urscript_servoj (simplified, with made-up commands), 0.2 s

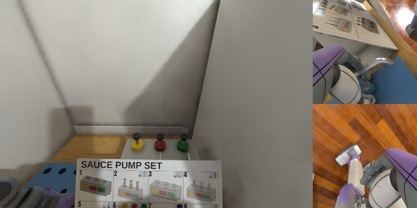R joints -15 24 -26 53 -29 23 -130, -29 -214 472, 75 44 -50, -60 12 -79, 30, tips 15 25 124, 21 69 125, 4 69 126, -12 70 122. L joints 117 109 -126 124 111 -41 -85, 262 333 818, 10 1 -99, -25 97 -1, 27, tips 15 -26 124, 23 -68 125, 6 -68 125, -10 -40 66. Torso joints 417. Base. Camera 181 18 1328, 88 17 -45, 20 -98 0
right: servoj([-0.2694, 0.4109, -0.4512, 0.9334, -0.5080, 0.3943, -2.2731])
right: rq_move(177)
right: set_thumb([0.015, 0.025, 0.124])
right: set_index([0.021, 0.069, 0.125])
right: set_middle([0.004, 0.069, 0.126])
right: set_ring([-0.012, 0.070, 0.122])
left: servoj([2.0400, 1.8995, -2.1917, 2.1583, 1.9457, -0.7184, -1.4867])
left: rq_move(182)
left: set_thumb([0.015, -0.026, 0.124])
left: set_index([0.023, -0.068, 0.125])
left: set_middle([0.006, -0.068, 0.125])
left: set_ring([-0.010, -0.040, 0.066])
set_torso([0.417])
set_base([0.000, 0.000, 0.0000])

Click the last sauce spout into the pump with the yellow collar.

right: rq_move(176)
left: servoj([2.0354, 1.9040, -2.1960, 2.1616, 1.9444, -0.7128, -1.4914])
left: rq_move(183)
set_base([0.000, 0.000, -0.0004])
